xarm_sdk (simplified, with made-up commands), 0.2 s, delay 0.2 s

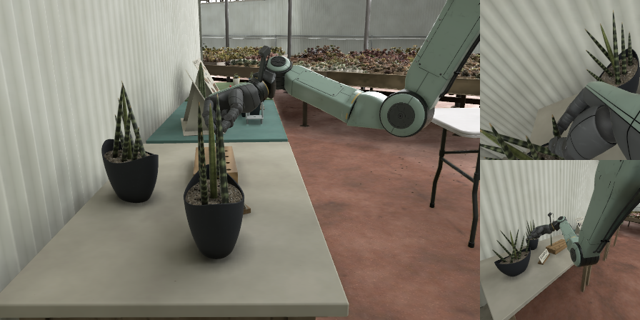R 639 39 235, -9 89 -44, 99 3 -15, 0, tips 20 44 148, 22 67 150, 8 54 76, -13 51 67. Base. Camera 360 927 437, 24 -93 -29, -97 -24 -2
arm.set_servo_cartesian([638.6, 38.5, 235.4, -161.0, -62.3, 74.6])
arm.set_gripper_position(0)
arm.move_thumb(20.2, 44.3, 148.3)
arm.move_index(22.3, 66.8, 149.5)
arm.move_middle(8.4, 53.6, 75.8)
arm.move_ring(-13.4, 51.2, 67.4)
base.move(0.0, 0.0, 0.0)

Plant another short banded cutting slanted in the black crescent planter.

arm.set_servo_cartesian([636.1, 45.8, 217.1, -158.8, -62.1, 72.9])
arm.move_thumb(21.9, 55.1, 145.1)
arm.move_index(23.5, 55.7, 145.8)
arm.move_middle(8.4, 53.1, 76.3)
arm.move_ring(-13.4, 51.0, 67.8)
